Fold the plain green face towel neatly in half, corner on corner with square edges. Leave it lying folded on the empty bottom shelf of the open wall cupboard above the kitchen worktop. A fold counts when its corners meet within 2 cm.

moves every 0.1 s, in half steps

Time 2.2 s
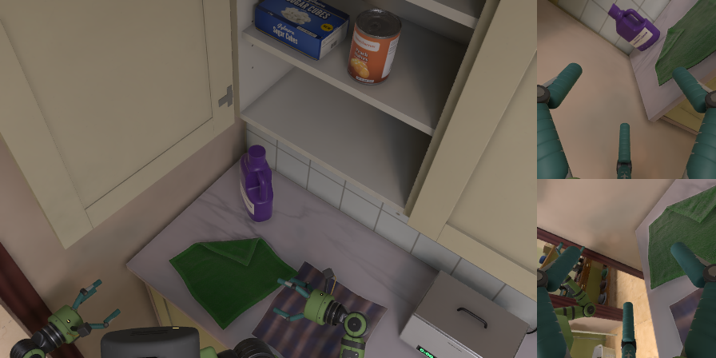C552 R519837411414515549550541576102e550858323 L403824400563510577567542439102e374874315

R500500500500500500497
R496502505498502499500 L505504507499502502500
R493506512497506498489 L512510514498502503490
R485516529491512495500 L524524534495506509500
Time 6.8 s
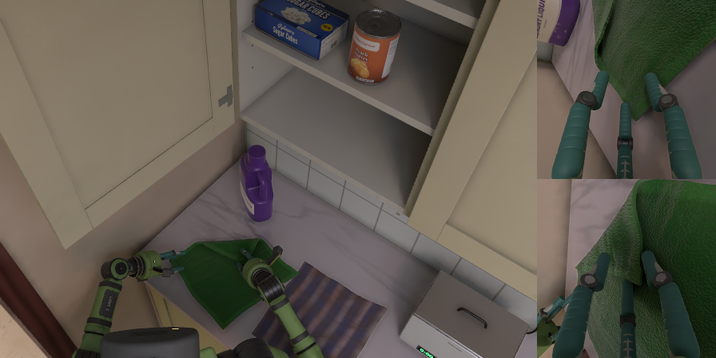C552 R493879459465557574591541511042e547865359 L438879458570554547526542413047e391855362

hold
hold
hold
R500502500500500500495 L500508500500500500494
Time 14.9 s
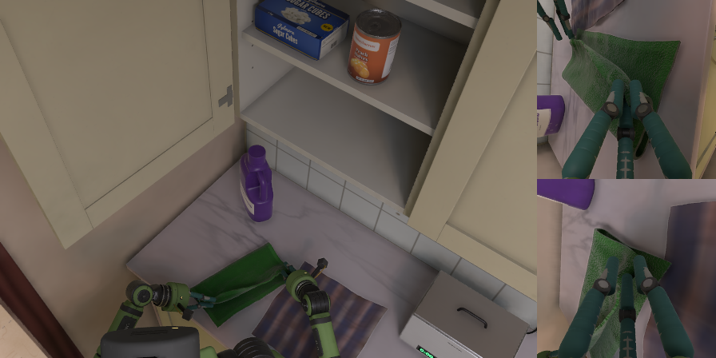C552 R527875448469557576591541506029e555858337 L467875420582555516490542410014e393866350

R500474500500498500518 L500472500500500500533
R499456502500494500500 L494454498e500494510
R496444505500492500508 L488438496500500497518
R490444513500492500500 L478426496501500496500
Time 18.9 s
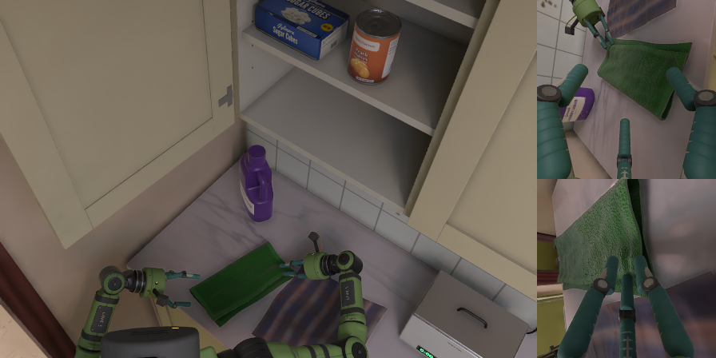C552 R526879451421557523549535580019e563845368 L455851421587546517494545411092e386861354

R503506500
R503506500500500500493
R503506500500500500493
R501506498
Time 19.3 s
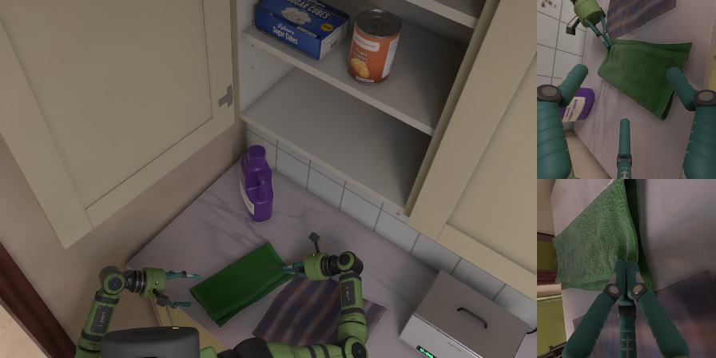C552 R526880451421557523549535580003e563845368 L455851421587546517494545411092e386861354

R501506498500500500495
hold
hold
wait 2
R502500497
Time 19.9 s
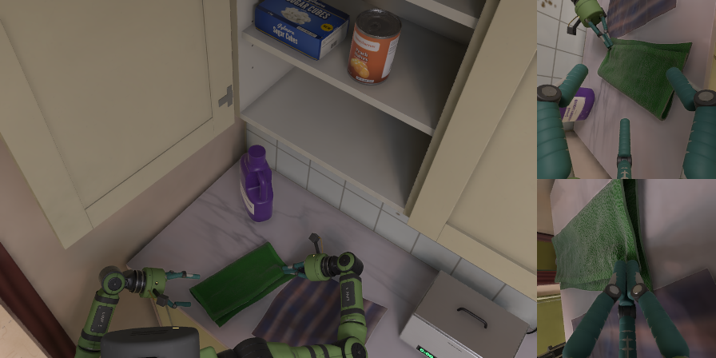C552 R527881451421557523549535580002e563845368 L455851420587546517494545411092e386861354

R505500494
R507500488
R510502485
R511502483
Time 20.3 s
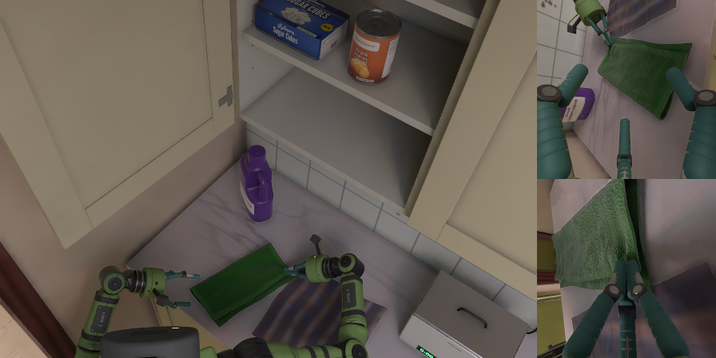C552 R528881449421557523549535580002e563846367 L455851420587546517494545411092e386861354

R512502481
R511500483
R508502486
hold
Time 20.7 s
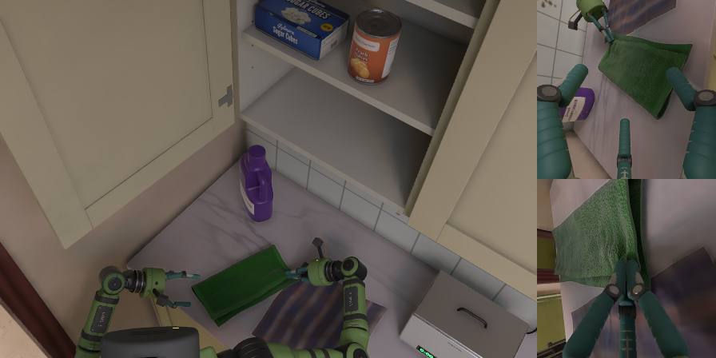C552 R529881447421557524549535580002e564846364 L455851420587546517494545411092e386861354

hold
hold
hold
R501492498498500499510
R500482500498502499512
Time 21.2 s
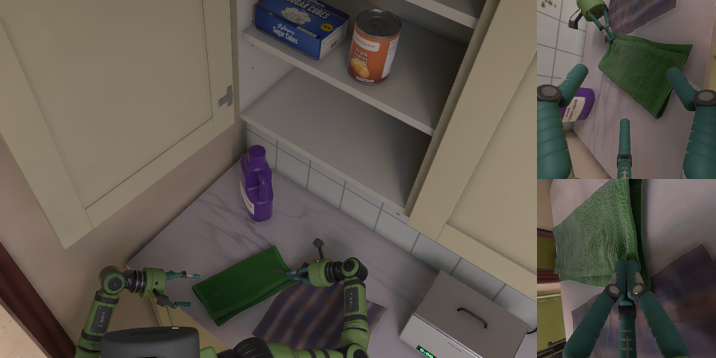C552 R529881446421557523549535580002e564846364 L455851420587546517494545411092e386861354

R493470505500506500500
R483464512500514500512
R466466521499524502500
R452474529496534502511
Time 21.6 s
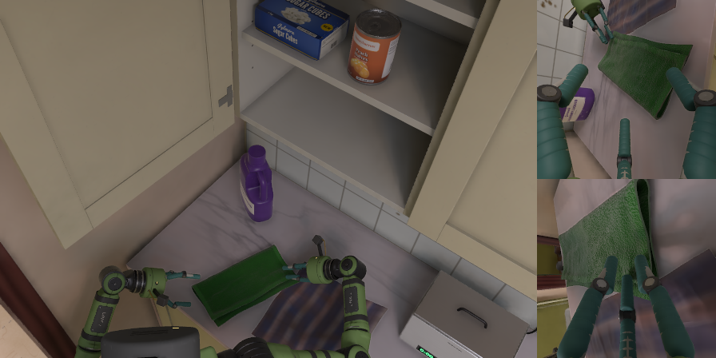C552 R527876448423558528554535577024e565845362 L455851421587546517494545411092e386861354

R444480535496542502500
R439484539498546503511
R438484537498548503500
R436484539498548503511
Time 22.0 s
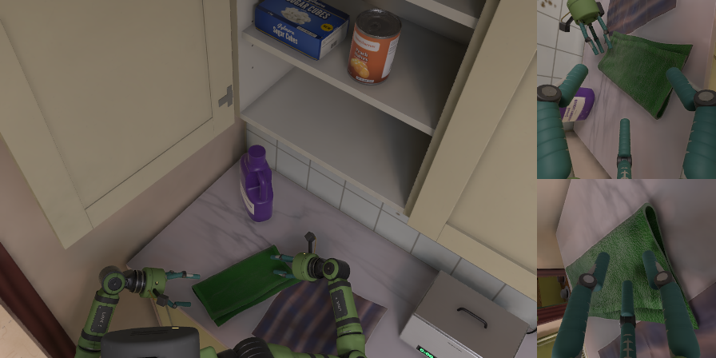C552 R518873453431558544570537561044e564846359 L455851421587546517494545411092e386861354

R438484537498548503500
R438484537498548503511
R438484537499548504500
R439486536499546504505
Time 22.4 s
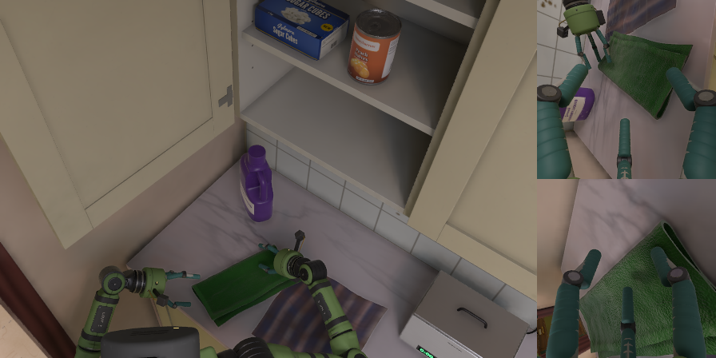C552 R508871459444559559583539540064e564846360 L455851420587546517494545411092e386861354

R449492529499540504500
R461504523499532504500e474528520
R479516514500522503500
R491528505
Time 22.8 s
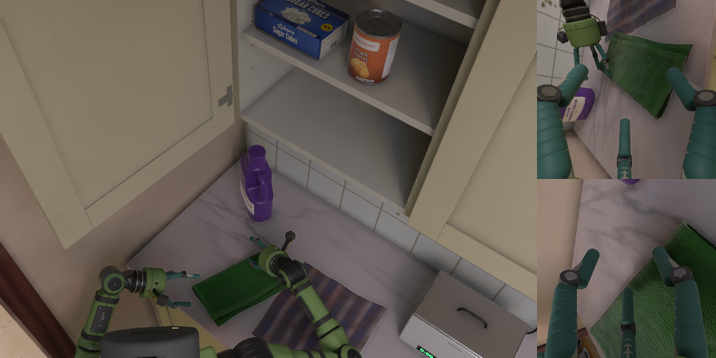C552 R501871463455558568588540524068e561850364 L455851421587546517494545411092e386861354

R500532497500508500500
R505530494
R509522489500504500500
R510512485500504500500
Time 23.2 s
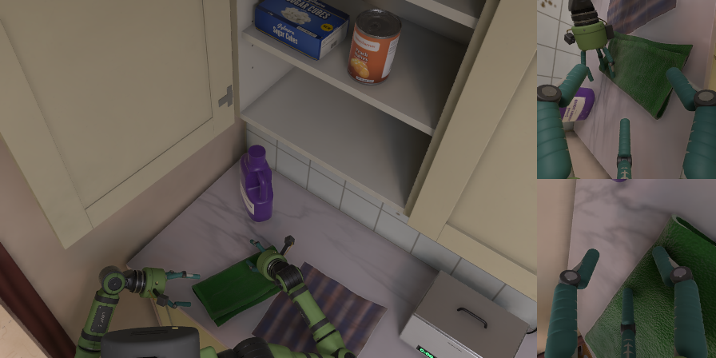C552 R502876463457558570589541521068e559853362 L455851421587546517494545411092e386861354

R511506483500504500500
R512502481500504500500
R510502485500504500500
R507502488
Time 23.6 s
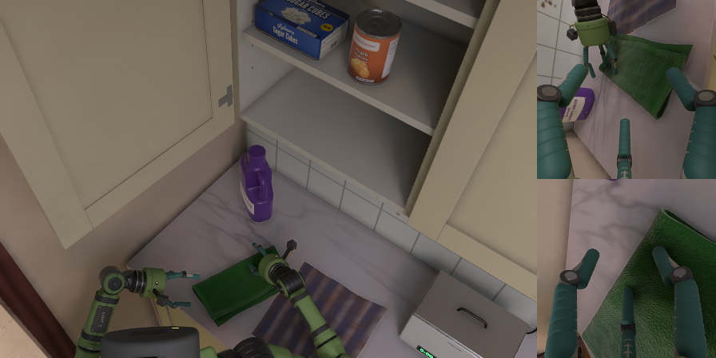C552 R503877460459557571589541519068e559854358 L455851420587546517494545411092e386861354

hold
hold
hold
hold
R498490503
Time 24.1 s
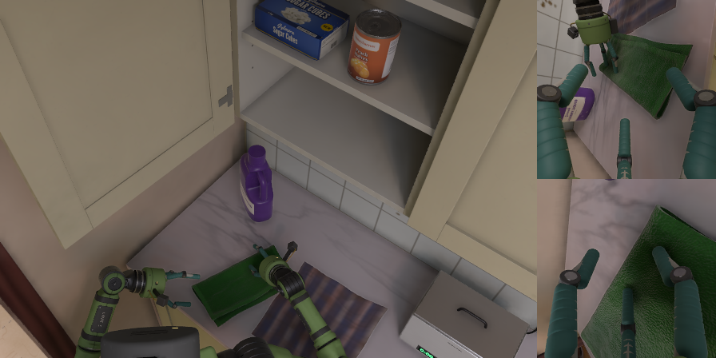C552 R504877459460558571590540518068e559854357 L455851421587546517494545411092e386861354

R492480507
R485468516500498500500
R480466525499496502500
R474476536
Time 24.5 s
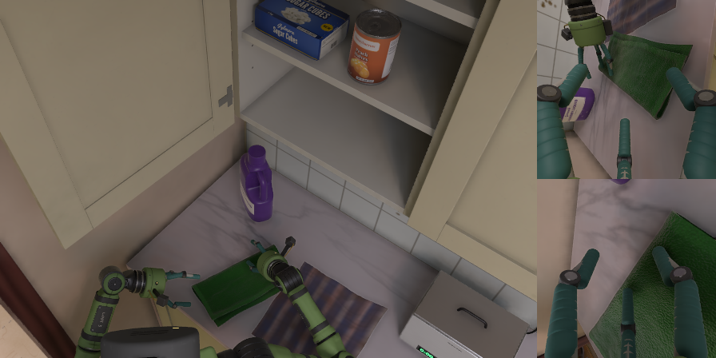C552 R502872462459558571589541519068e559853361 L455851420587546517494545411092e386861354

R474490543499496502500
R477506536
R486518525500498500500e491500524
R494524508
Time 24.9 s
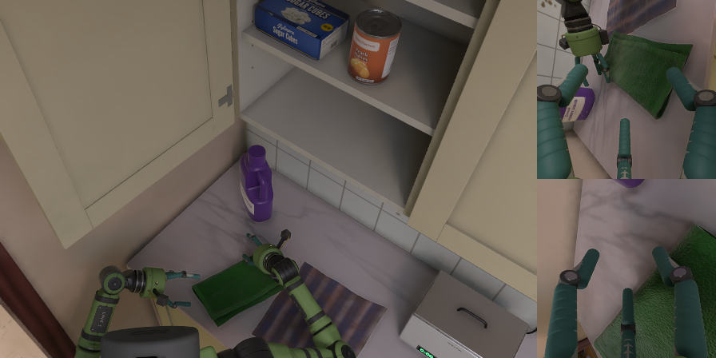C552 R498873467457558570589541520068e557853367 L455851421587546517494545411092e386861354

R502524497
R506520489
R508518486
R510510485500502500500
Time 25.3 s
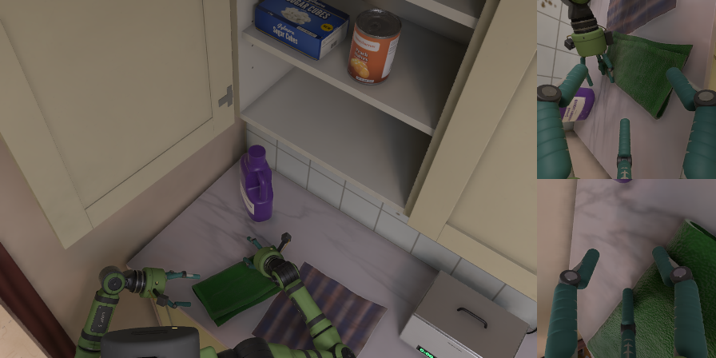C552 R499876466457558570589541520068e557853366 L455851420587546517494545411092e386861354

R511506483
R511504483500504500500
R512502481500504500500
R510500485500504500500
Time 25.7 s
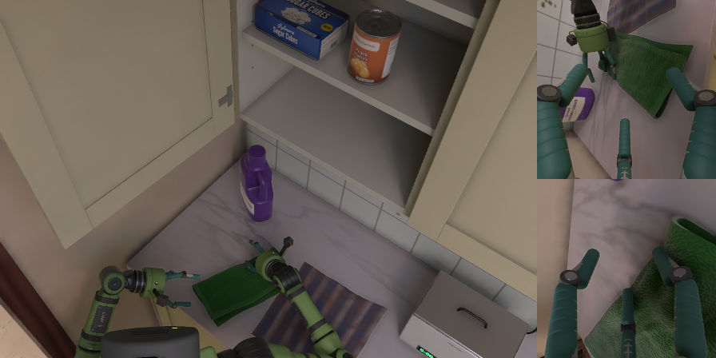C552 R500877463458558570589541519068e558854362 L455851420587546517494545411092e386861354

R508500486500504500500
hold
hold
hold
hold
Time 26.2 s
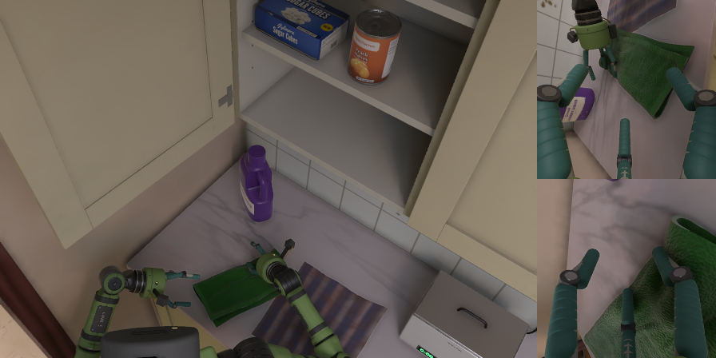C552 R502877462460558571589541517068e558854360 L455851421587546517494545411092e386861354

R500504500
R500506500
R496510505500496500500
R493508515501492498500
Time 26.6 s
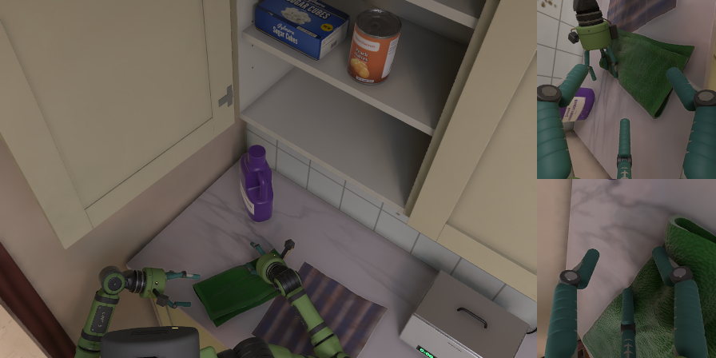C552 R501878462459558571589541518068e558855360 L455851420587546517494545411092e386861354

R488506529501486498500
R484504540500484500500
R480504545500482500500
R480500548500482500500
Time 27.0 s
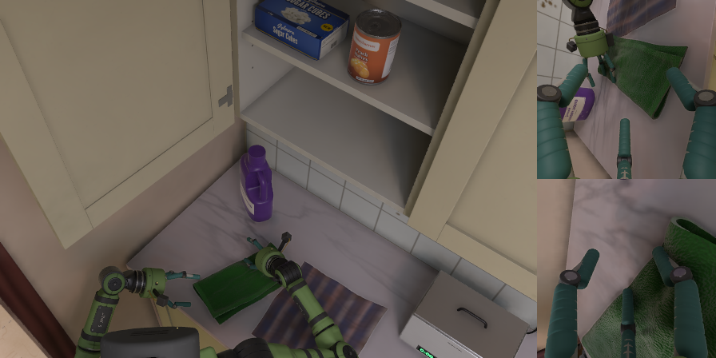C552 R499878467453557567587541526068e558852367 L455851420587546517494545411092e386861354

R485484539500482500500
R491468528500482500497
R500452513500482500500
R511446496500478500493 L500500500
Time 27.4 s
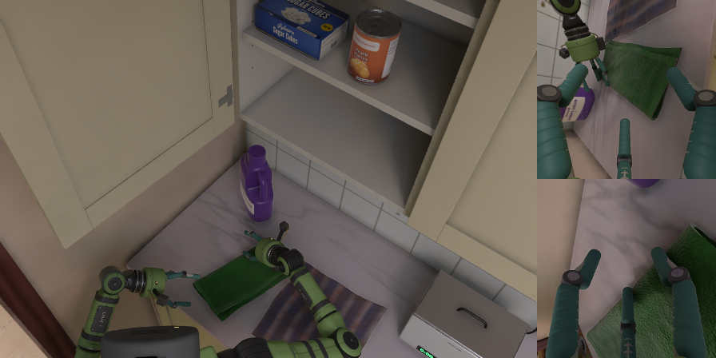C552 R497874472447558562585541535062e559847374 L455851421587546517494545411092e386861354

R529458479500470500500
R544476466500462500497
R556492460500456500500
R562498457502452501495
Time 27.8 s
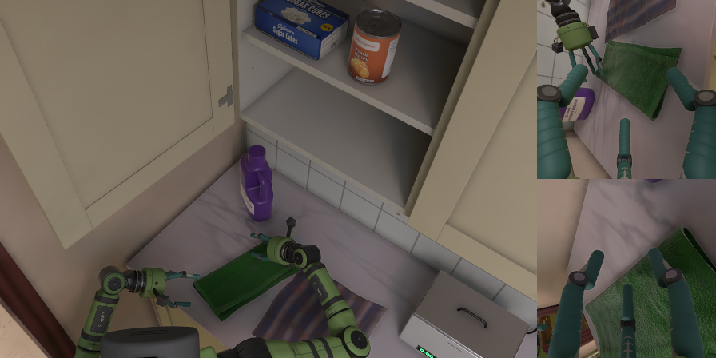C552 R504870467436558550576541550054e564841373 L455851420587546517494545411092e386861354

R564500454502450501500
R564502451502450501495
R565502449499450502500
R564502451499450502500
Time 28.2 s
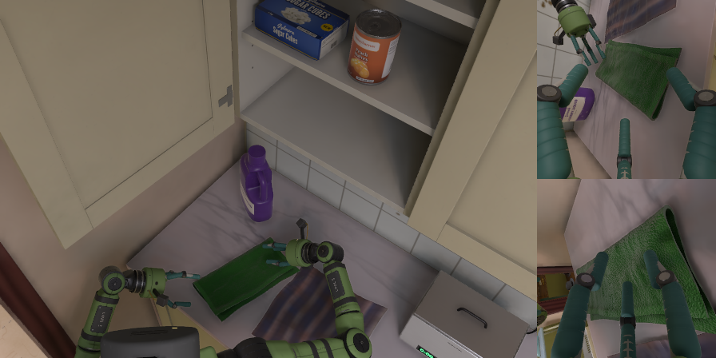C552 R515870459425558532560541569047e565840372 L455851420587546517494545411092e386861354

R556502458499456502500
R546500467502464501500
R529502477
R514500488500488500497
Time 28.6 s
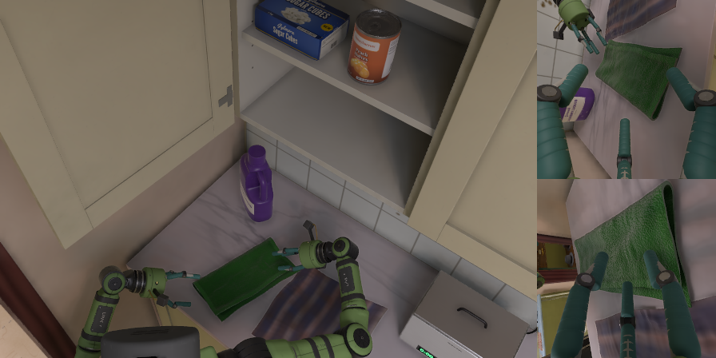C552 R522870454420557518546541579046e565838374 L455851421587546517494545411092e386861354

R507500495498496499497
R501500498
hold
R500502500500500500500
hold
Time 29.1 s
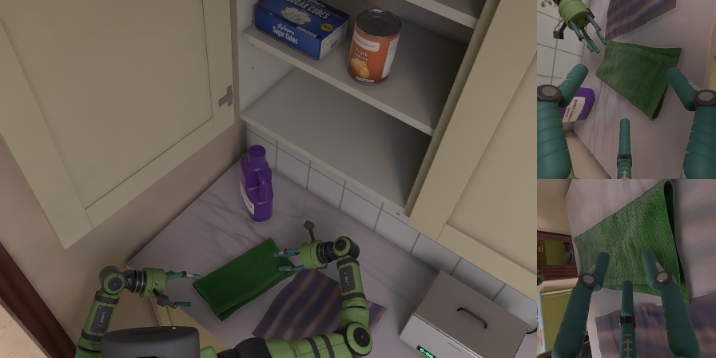C552 R522870454420557517546541579044e565837375 L455851421587546517494545411092e386861354

hold
hold
R508506503500498500503
R515512507500496500506
R526520513500492500500
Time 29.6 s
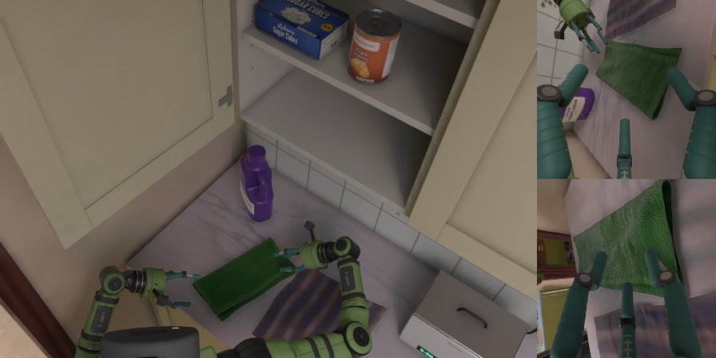C552 R523871454420557516545541579050e565837375 L455851420587546517494545411092e386861354

R530526513500492500500
R526532513500492500500
R518536506
R508532503
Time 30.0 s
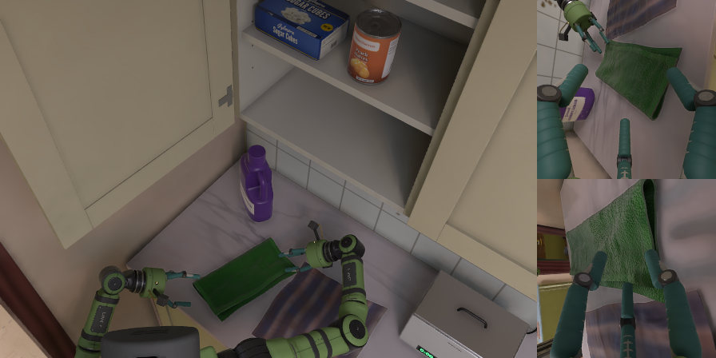C552 R527875456419557513541541581050e562838380 L455851421587546517494545411092e386861354

R503526500500500500495
R503516500
R503510500501500498491
hold
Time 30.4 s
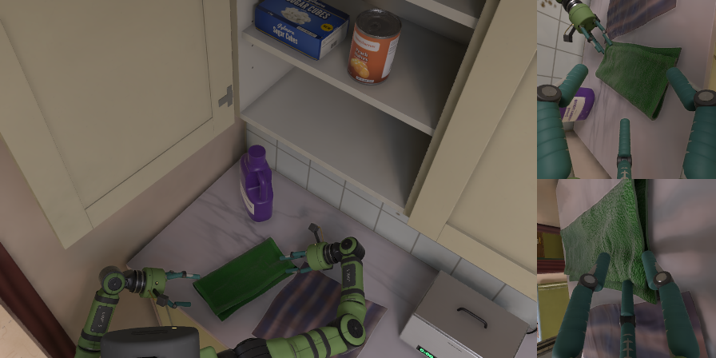C552 R527879456419557512541541581041e561839381 L455851421587546517494545411092e386861354

R502504501500500500493
R503504500
R503504500500500500497
hold
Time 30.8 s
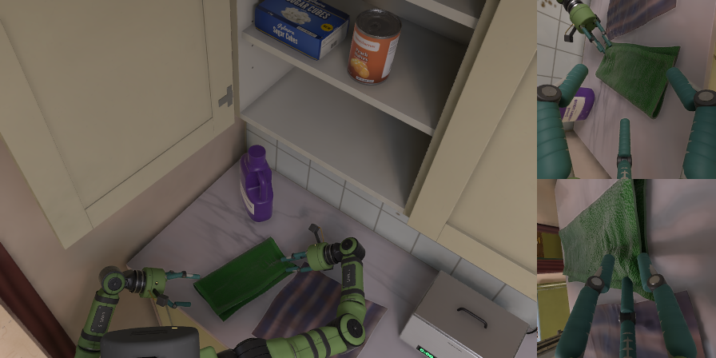C552 R528879456419557512541541581031e561839381 L455851421587546517494545411092e386861354

R503502500500500500491
R503504500
R503504500500500500491
R503504500
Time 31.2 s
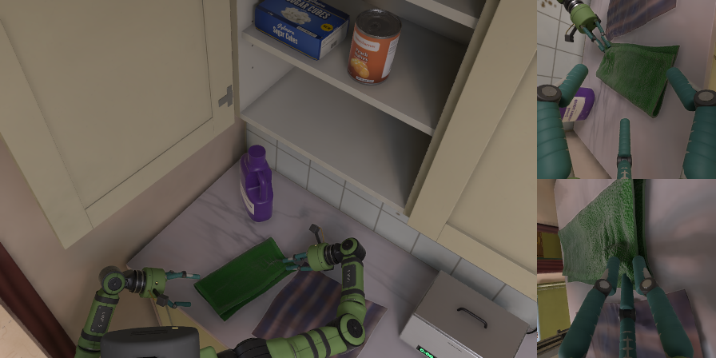C552 R528880456419557512541541581014e561839381 L455851421587546517494545411092e386861354

R503506500500500500493
R503506500500500500493
R503506500
R503506500
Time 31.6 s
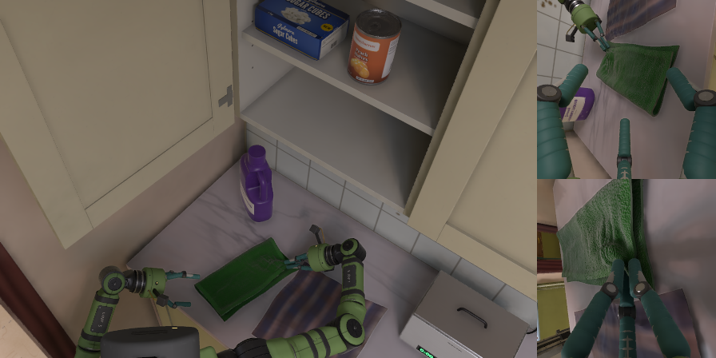C552 R529881456419557512541541581008e561839381 L455851421587546517494545411092e386861354

hold
R500504500
hold
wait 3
R500494497
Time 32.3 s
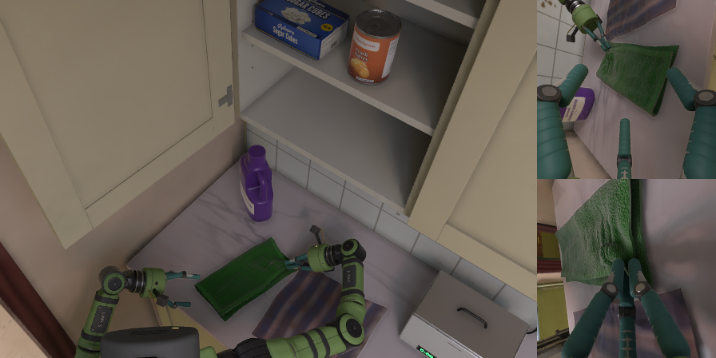C552 R529881456419557512541541581007e561839381 L455851420587546517494545411092e386861354

R500488497
R501478493
R500472490
R501472486
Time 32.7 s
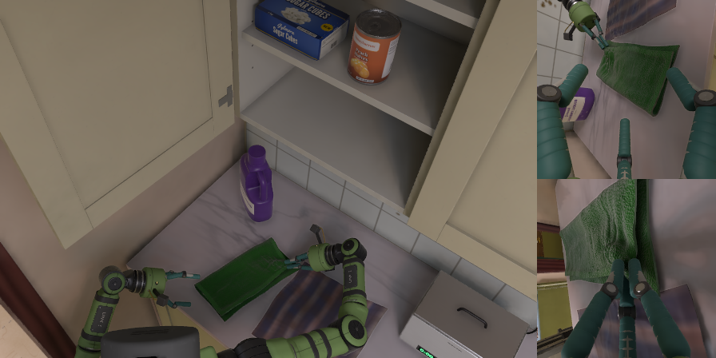C552 R529878455419557512541541581008e562838380 L455851421587546517494545411092e386861354

R502478481
R505486481
R505492484
hold
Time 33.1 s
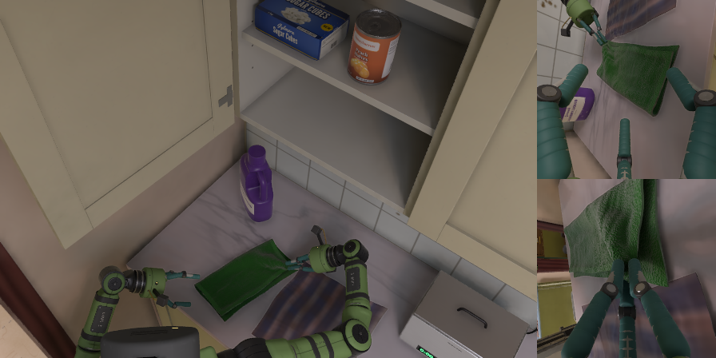C552 R529876452419557513541541581008e564837377 L455851421587546517494545411092e386861354

R502500494
R500500497
hold
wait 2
R503500502
